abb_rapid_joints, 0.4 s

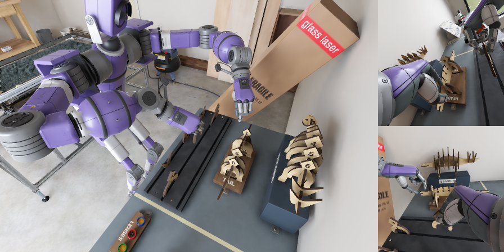R joints 131 54 -101 126 -122 47 -72, 507 -39 146, 2 64 -77, 99 -10 -5, 0, tips 15 38 124, 16 55 125, 6 43 72, -10 40 64. L joints 119 42 -85 87 99 -47 -14, 619 77 143, 13 -16 -98, -56 80 -20, 15, tips 15 -26 124, 15 -68 125, 6 -43 74, -10 -40 66. Torso joints 394. Base. Camera 759 -493 640, -39 60 -70, 85 52 -2
T_ROB_R: MoveAbsJ [130.8,53.5,-101.4,125.7,-122.4,46.9,-71.7], vmax, fine, tool0;
T_ROB_R: g_MoveTo 0.0;
T_ROB_R: Set_thumb [15.0,37.8,124.2];
T_ROB_R: Set_index [16.4,55.3,125.2];
T_ROB_R: Set_middle [6.1,43.4,72.1];
T_ROB_R: Set_ring [-9.8,40.1,64.2];
T_ROB_L: MoveAbsJ [119.4,42.3,-84.7,87.0,99.3,-47.4,-14.0], vmax, fine, tool0;
T_ROB_L: g_MoveTo 14.6;
T_ROB_L: Set_thumb [14.7,-25.9,124.1];
T_ROB_L: Set_index [15.3,-67.8,125.3];
T_ROB_L: Set_middle [6.4,-43.2,73.6];
T_ROB_L: Set_ring [-9.7,-40.3,66.0];
Set_torso [393.7];
Set_base [0.0,0.0,0.0];

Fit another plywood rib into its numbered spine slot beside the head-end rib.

T_ROB_R: MoveAbsJ [138.9,44.8,-97.0,122.6,-119.9,64.4,-55.3], vmax, fine, tool0;
T_ROB_R: g_MoveTo 0.2;
T_ROB_R: Set_thumb [15.6,43.0,122.6];
T_ROB_R: Set_index [17.0,50.1,123.9];
T_ROB_R: Set_middle [6.1,43.4,69.1];
T_ROB_R: Set_ring [-9.8,40.1,61.2];
T_ROB_L: MoveAbsJ [119.9,50.1,-86.2,96.8,93.9,-44.6,9.7], vmax, fine, tool0;
T_ROB_L: g_MoveTo 14.8;
T_ROB_L: Set_thumb [14.8,-25.8,124.1];
T_ROB_L: Set_index [15.2,-67.4,125.2];
T_ROB_L: Set_middle [6.4,-43.3,73.9];
T_ROB_L: Set_ring [-9.7,-40.3,66.1];
Set_torso [391.9];
Set_base [-0.2,-0.2,0.0];
